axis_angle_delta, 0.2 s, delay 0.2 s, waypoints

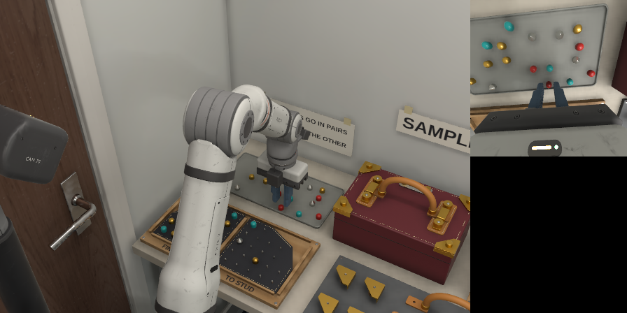R 565 63 836, -1 0 -100, -5 -100 0, 20. Camera -344 -394 1849, 64 41 -65, 50 -86 -5

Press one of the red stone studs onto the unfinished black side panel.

position: 0.0 0.0 -0.6; rotation: 0.44 -0.57 0.69 0.5; gripper: 2.1
